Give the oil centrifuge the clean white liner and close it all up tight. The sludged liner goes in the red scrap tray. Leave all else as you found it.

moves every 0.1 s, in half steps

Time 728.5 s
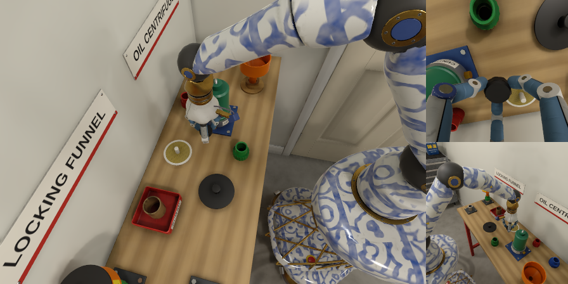C559 R484639342499600500419500442033t500476646i523513646m480512646e552539315

R512398536498428500500t500519491i476486487m523486487
R513404548500428500500
R517412556500428498500
R523422568500428498500
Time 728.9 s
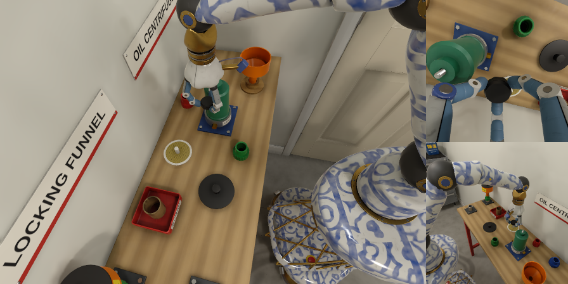C559 R487618352499600500461500408033t500476646i522513646m480512646e559535319

R525436576500428500500
R523460574500430500500
R519486564500436500500
R512508540500454500500
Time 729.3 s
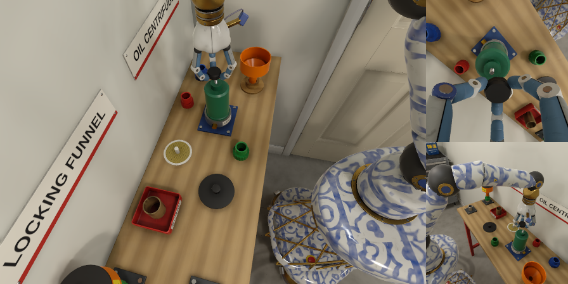C559 R492608368499600499511500401033t500476646i522513646m480512646e562537326

R506518518500474500500
R502514504502490500500
Rt500513495i483490492m516490492
hold
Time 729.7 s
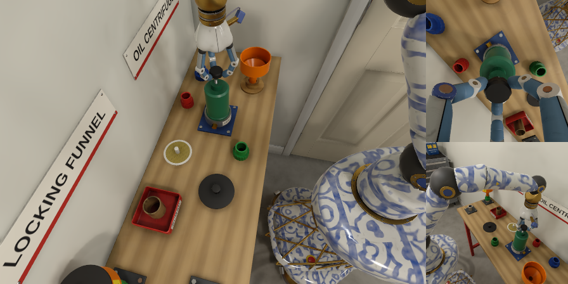C559 R493611370499600500523500403033t500476646i522513646m480512646e562537328

hold
hold
R500504500
R500508500
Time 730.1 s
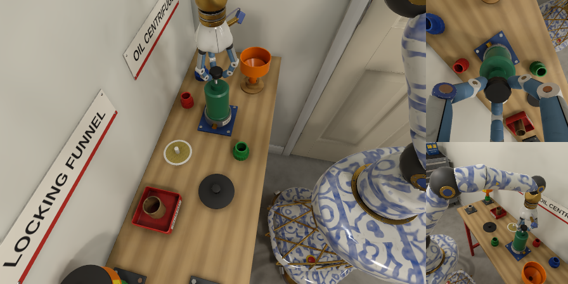C559 R493612370499600500523500403033t500476646i523513646m480512646e562537327

R500510500
R500508500
R500508500
R500510500
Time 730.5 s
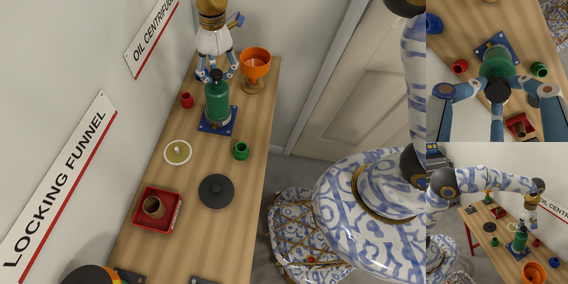C559 R493614370499600500523500403033t500476646i523513646m480512646e562538328

R500510500
R500510500
R500510500
R502512500t500516493i481489490m518489490
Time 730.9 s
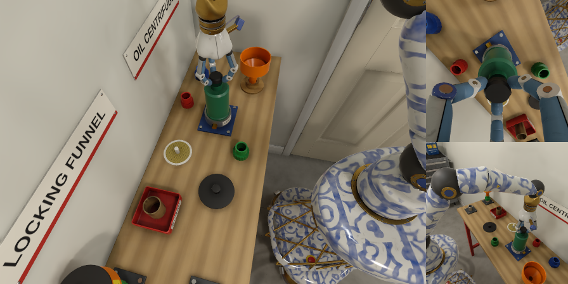C559 R493616370499600500523500403033t500476646i522513646m479512646e562538328

R502510500t500514494i483490492m516491492
R502510502i482490491m517490491
R502514502t500517492i480488490m520489489
R500500500t500519491i477486487m523486487
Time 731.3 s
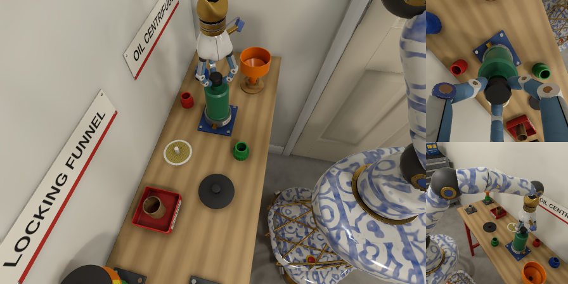C559 R493617370499600500523501403033t500476646i522513645m479512646e561538328

R500498500m524486487
hold
hold
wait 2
R502500502500544500500t500514494i483489491m518489491
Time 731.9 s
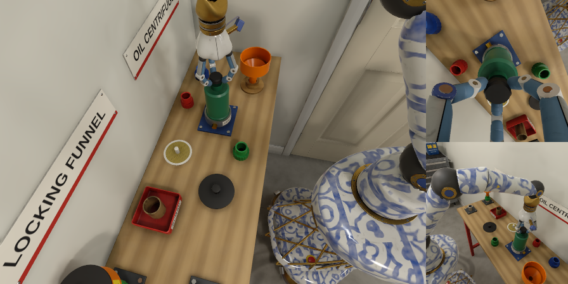C559 R493616370499600500523500403032t500476646i522513645m479512646e561538328

R502502502500590500500t500513495i485490493m516491493
R502502500500606500500t500515494i482488491m519489491
R502502500500608500500t500517492i479487489m521487488
R500502500498610500500t500519491i477486487m523486487
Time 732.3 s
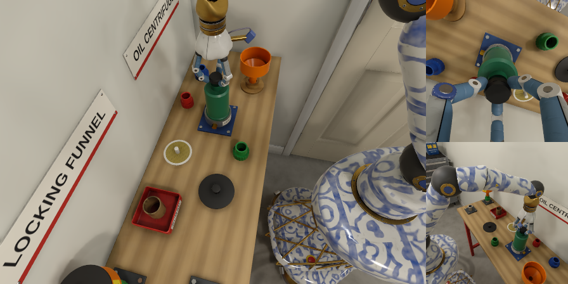C559 R493617370499600500452500412033t500476646i522513645m479512646e560538325

R500502500498610500500
R500502500500608500500
R500502498500608500500
R500502500500610500500
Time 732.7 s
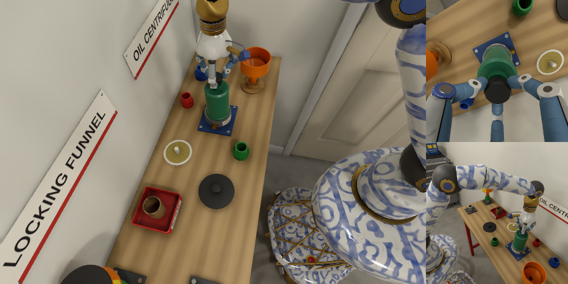C559 R493617370499600500403499474032t500476646i522512645m480512646e557538322

R500502500498610500500
R498502498498608500500
R498502500500608500500
R498502500500608500500
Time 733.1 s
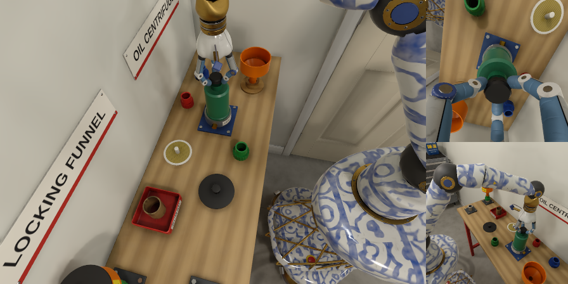C559 R493617370499600500415499552032t500476646i523512645m480512645e555538319

R498502500500608500500i476488487
R498502500500608500500
R498502500500610500500
R498502500500610500500
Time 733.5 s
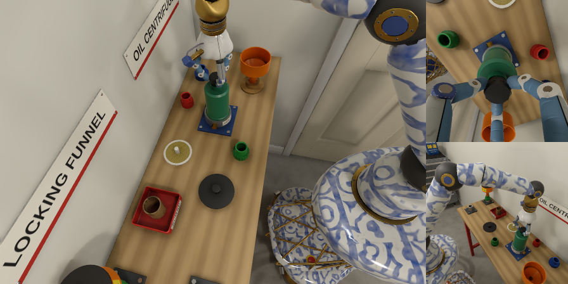C559 R493617370499600500469500595032t500476646i522512645m480512646e552539316

R498502500500608500500
R498502502500608500500
R498502502500608500500
R498502502500608500500
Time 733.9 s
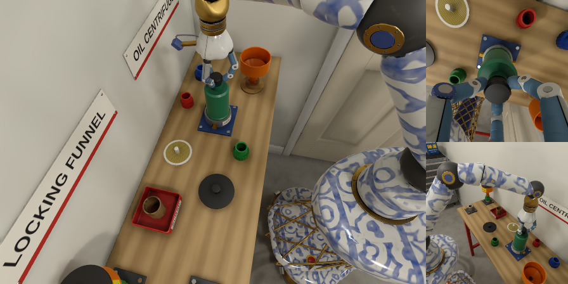C559 R493617369499600499548501588032t500476646i522512645m480512646e549540313

R498500502502610500500
R498500502502610500500
R498502502500608500500
R500502502500608500500
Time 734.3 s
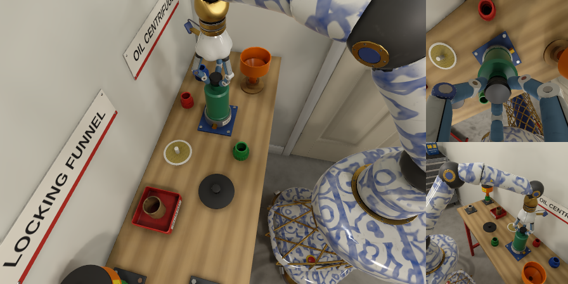C559 R493617369499600500599501516032t500476646i522513645m480512646e546541309

R500500502500608500500
R500500502500608500500
R500500502500604500500t500515494i482490492m517489492
R500500502500580500500t500505498i494496498m506496498
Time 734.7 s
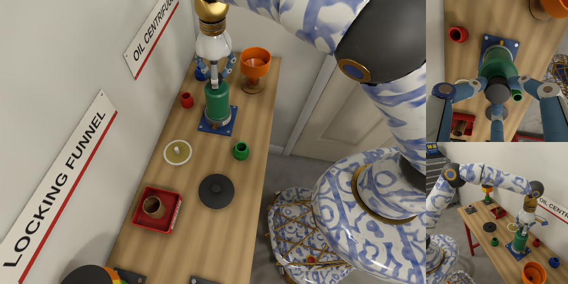C559 R493617370499600500580501440033t500476646i522513645m479512646e543544306

R500500500500550498500t500499500i501500500m499500500e484512488
R500500500500526498500t500499500m499500500
R500502500500504500500t500498500i501501500m499501500e490508492
R502502500500458500500t500498500i501501500m498501500
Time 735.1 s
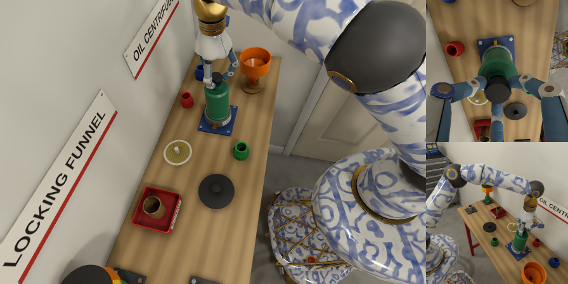C559 R493617370499600500564500423037t500474646i524513646m477513646e540546304

R500500500500412500500t500494500i505503500m495503500
R500500502500392500500t500492500i507504501m494504500
R500500502500390500500t500494500m495503500
R500500500500390500500i502501500
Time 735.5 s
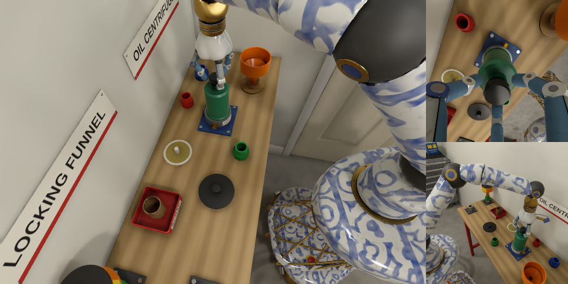C559 R493617370500600500599500485051t500466646i530517646m472516646e543543307

R500498500500388502500
R500498500500388502500i499500500
R500500500500390500500
R500500500500390500500
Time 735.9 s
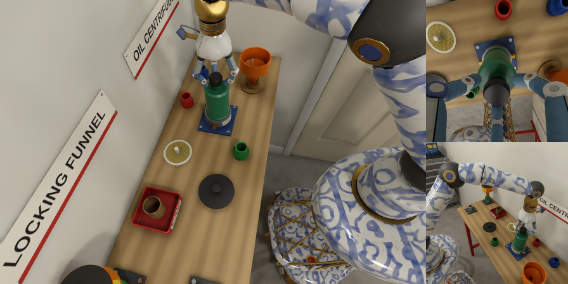C559 R493617370499600500577501564052t500466646i529517646m471517646e547541311

R500500500500390500500
R502500500500388500500
R500500500500388500500
R500500500500390500500
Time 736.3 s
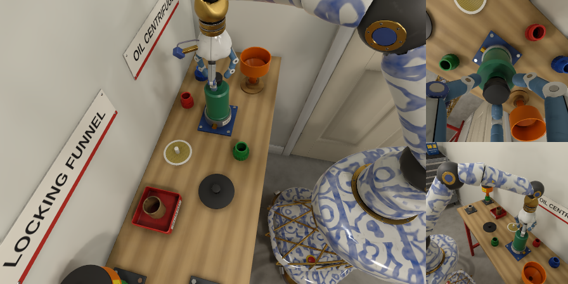C559 R493617370499600500504500600052t500466646i529517646m471517646e551539314

R500500500500390500500
R502500500500390500500
R502498500500388500500
R500500500500388500500
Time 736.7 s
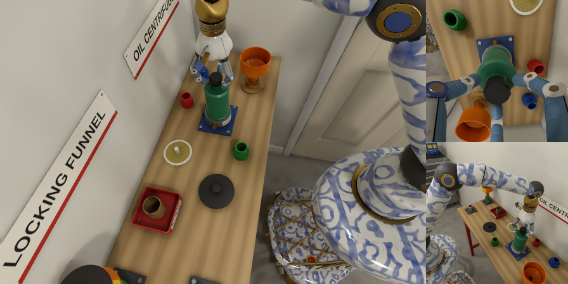C559 R493617370499600500429499570052t500466646i529517646m471517646e554538318

R500500500500390500500
R500500500500390500500
R500500500500390500500
R500500500500390500500
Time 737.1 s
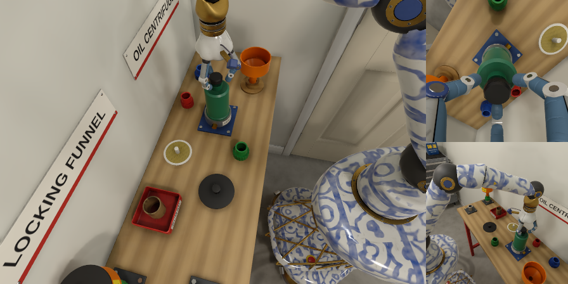C559 R493617370499600500400499495052t500466646i529517646m471517646e556538321

R500500500500388500500
R500500500500388500500
R500500500500390500500
R500500500500390500500
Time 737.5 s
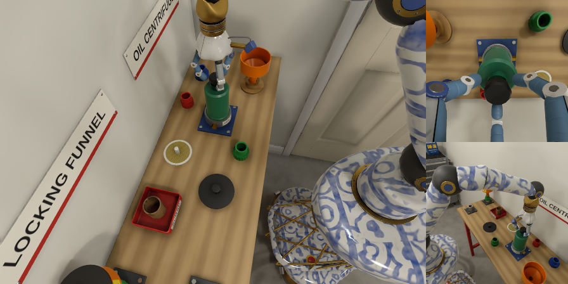C559 R493617370499600500437499423052t500466646i529517646m471517646e559538324

R500498500500388500500t500502500i498499500m502499500
R500498500500388500500t500508500i493496500m507496500
R500500500500398500500t500511500i490494500m510494500
R500500500500436500500t500501500i498499500m502499500
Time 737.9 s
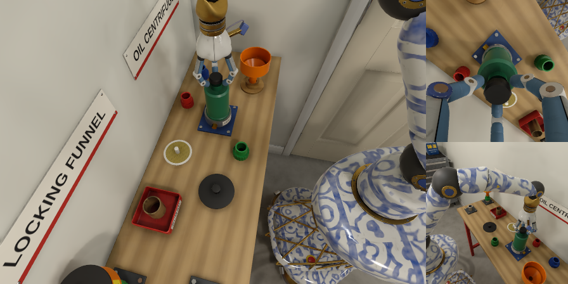C559 R493617370499600500513500401040t500472646i524514647m476514647e561538328

R500500500500476500500t500508498i489494496m511494496
Rt500514494i482489490m519490490
Rt500520491i475485486m525486486
R502500502500508500500
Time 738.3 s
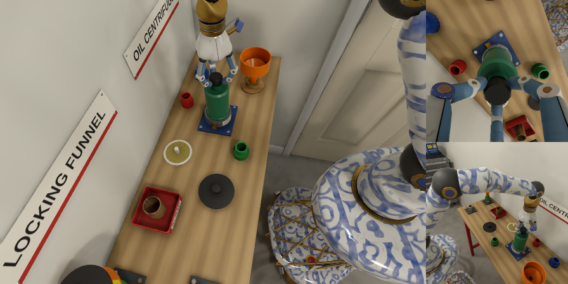C559 R493617370499600499523500403033t500476645i521513645m479512645e561538328

R502498502500546500500t500517492
R500498500500586500500
R500498500500606500500t500516493
R500498500500608500500
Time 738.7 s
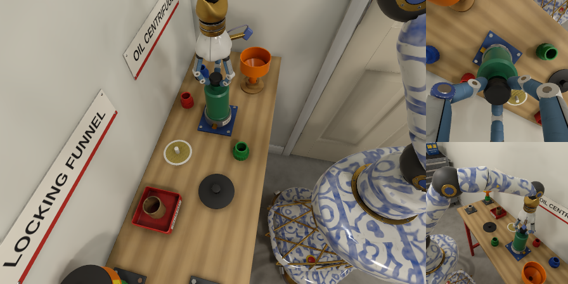C559 R493617370499600499471499404033t500476645i521513645m479512645e560538326

R500498500500608500500
R500498500500608500500
R500498500500608500500
R500498500500608500500
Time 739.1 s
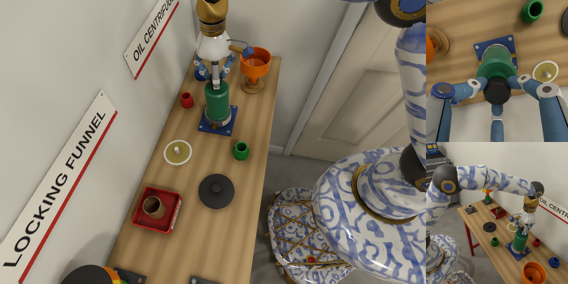C559 R493617370499600500416499447033t500476645i522512645m480512645e557538323

R500498500500608500500
R500498500500608500500t500517492i475488487m522486487
R500498500500608500500
R500498500500608500500
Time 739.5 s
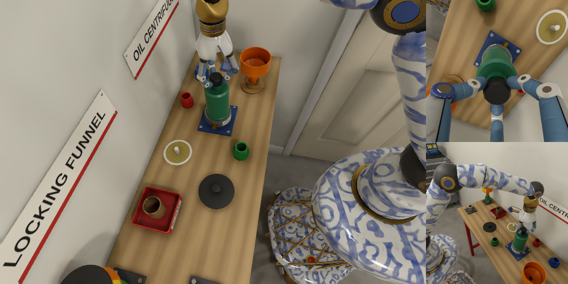C559 R493618370499600500406499534033t500475645i522512645m480512645e555538319

R500498500500608500500
R500498500500608500500
R500498500500608500500e482506480
R500498500500608500500
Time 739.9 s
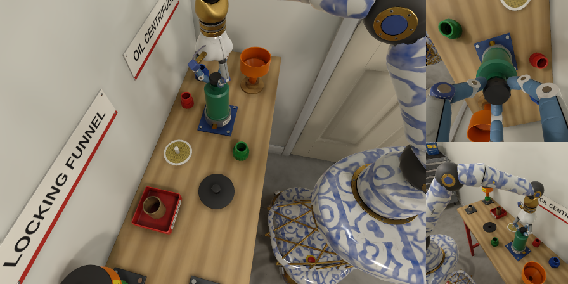C559 R493618370500600500460500592033t500475645i521512645m479511645e552539316

R498498500500608500500
R500498500500610500500
R500498500500608500500
R498498500500608500500
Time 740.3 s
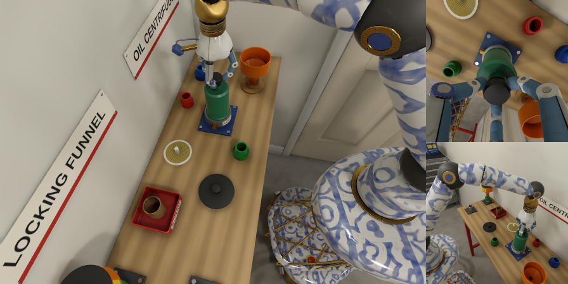C559 R493618370500600499539501592033t500475645i521512645m479511645e549540313

R498498500500608500500
R498498500502608500500
R498498500502608500500
R500498500500608500500
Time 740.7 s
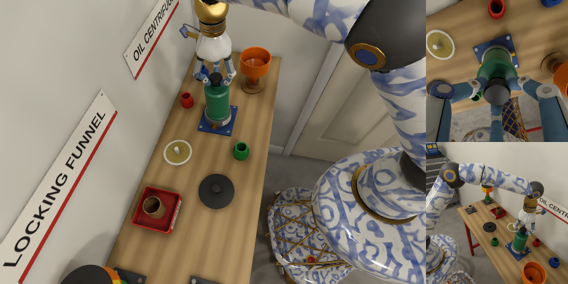C559 R493618370499600500594500535033t500476645i521513645m479511646e546542309

R500498500500608500500
R498498500500608500500
R498498500500608500500
R500498500500602500500t500513495i482490491m518490491
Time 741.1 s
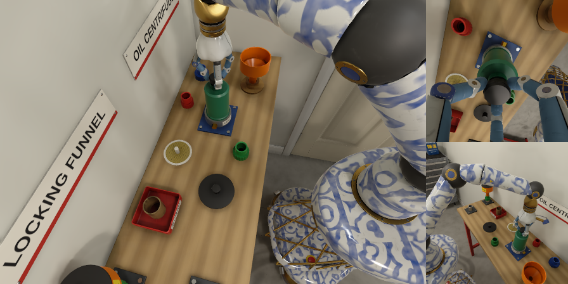C559 R493618370499600500590500456033t500476645i521513646m479512646e542544306

R500498500500578500500t500504499i493497498m506496498
R500498500500550500500t500499500i500501500m499500500
R500498500500528500500t500499500i500501500
R500498500500504500500t500498500i501501500m498500500
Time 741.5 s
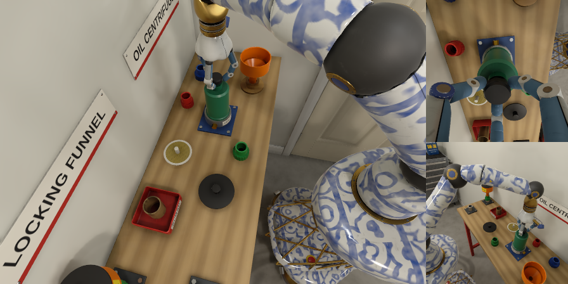C559 R493618370499600500563501423037t500474646i523514646m477513646e540546304

R500500500500456500500t500498499i501501499m498500499
R500500500500412500500t500494500i505503500m494503500
R500500502500394500500t500494500i506503499
R500500500500390500500t500495501i506502500m496504501
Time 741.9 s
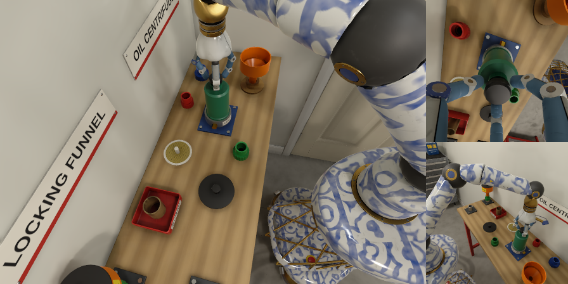C559 R493618370499600500594500465046t500469646i527516646m473515646e543544306

R500498500500388500500i503501501
R502498500500388500500i501500501
R500500500500390500500
R500500500500390500500m499500500
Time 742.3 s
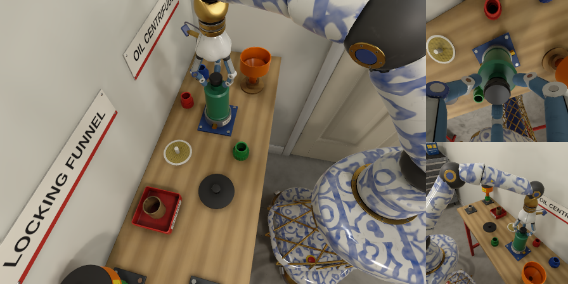C559 R493618370500600500589500546051t500466646i530517647m472517647e546541310

R500500500500390502500
R502500500500390502500
R500500500500388500500
R500498500500388500500
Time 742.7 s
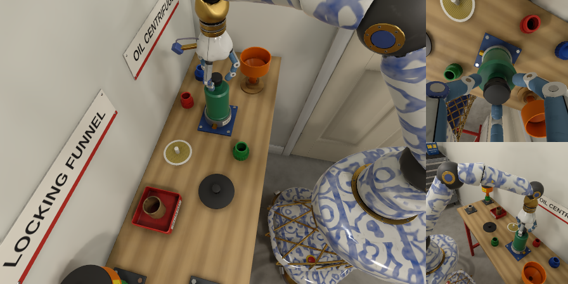C559 R493618370499600500525500597052t500466646i529517647m471517647e550539314

R500500500500390500500
R502500500500390500500
R500500502500388500500
R500500500500388500500
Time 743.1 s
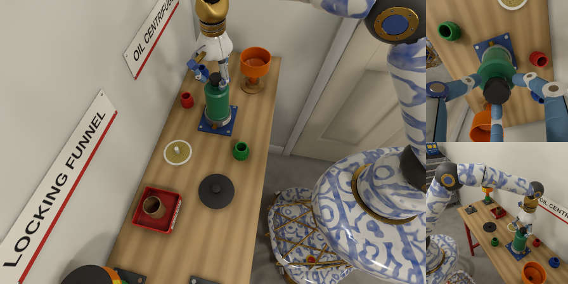C559 R493618370499600500445500584052t500466646i529517647m471517647e553538317

R500500500500390500500
R500500500500390500500
R500500500500390500500
R500500500500390500500
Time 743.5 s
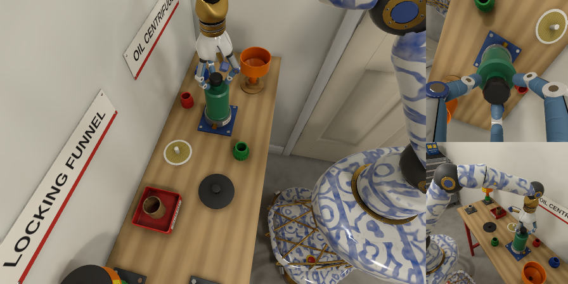C559 R493618370499600500401499516052t500466646i529517647m471517647e556538320

R500498500500390500500
R500498500500388500500
R502500500500388500500
R500500500500390500500
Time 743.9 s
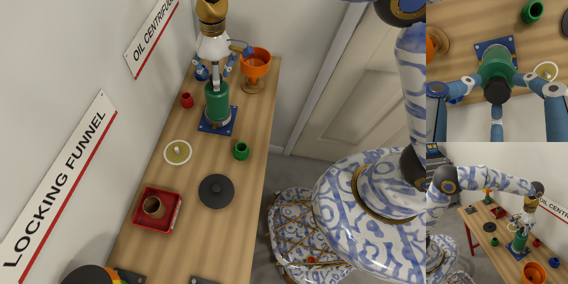C559 R493618370499600500422499437052t500466646i529517647m471517647e558538324

R500500500500390500500
R500500500500388500500t500502500i497498500m503499500
R500500500500388500500t500508500i493496500m507496500
R500500500500396500500t500511500i490494500m510494500
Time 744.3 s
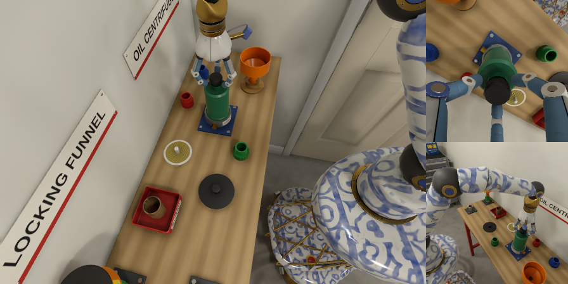C559 R493618370500600500494500400046t500469646i527516647m473516647e560538327

R500500500500436500500t500505499i493496498m507496498
Rt500501500i499499500m501499500
Rt500505498i493495497m508497497
Rt500514495i483490492m517491492
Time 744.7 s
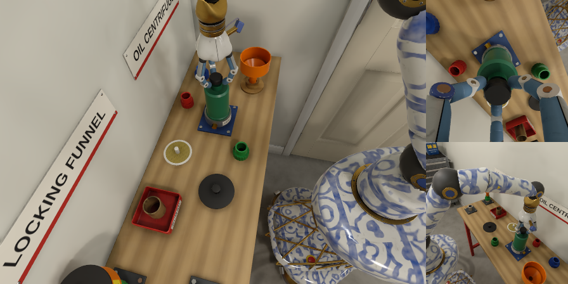C559 R493618370500600500523500403036t500474646i523513647m477512646e561538328

R502500500500506500500t500520492i474485486m526486486
R502498500500544500500t500520491i474485485m526486485
R500498500500586500500t500519491
R500498500500604500500
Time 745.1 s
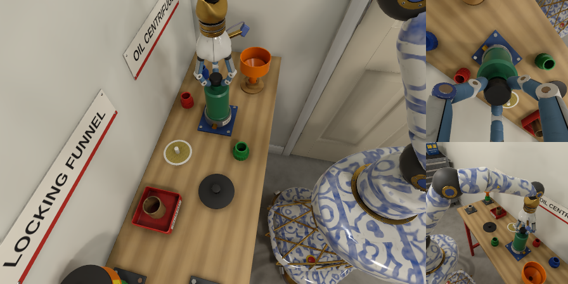C559 R493618370500600500490499400032t500476646i521512646m479512646e560538327

R500498500500608500500
R500498500500608500500m524485486
R500498500500608500500
R500498500500608500500
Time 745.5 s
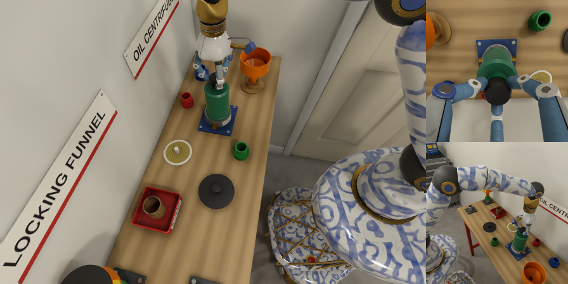C559 R493618370499600500421499438032t500476646i522512646m479512646e558538324

R500498500500608500500
R500498500500608500500e484502478
R500498500500608500500
R498498500500608500500
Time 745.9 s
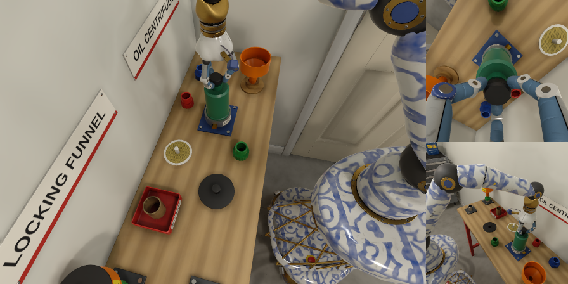C559 R493618370499600500401499515032t500476646i522512646m479512646e555538320

R500498500500608500500
R500498500500608500500i474487485
R498498500500608500500
R498498500500608500500
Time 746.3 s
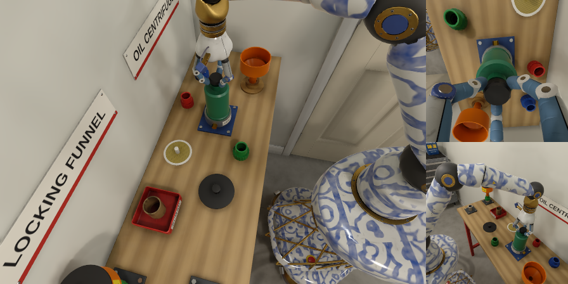C559 R493618370499600500443500582032t500476646i521512646m479511646e552539316

R500498502500608500500
R500498502500608500500
R500498502500608500500
R500498500500608500500
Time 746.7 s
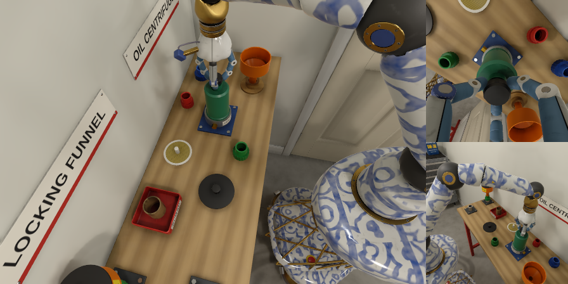C559 R493618370499600499520501598032t500476646i521512646m479511646e550540313

R500498500500608500500
R500498500500608500500
R500498500500610500500
R500498500500608500500
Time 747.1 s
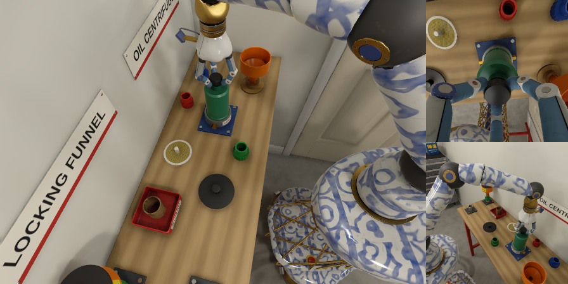C559 R493618370499600499585501553032t500476646i521512646m479511646e547541310

R500496500500608500500
R500496500500608498500
R500498500500608498500
R500498500500608500500
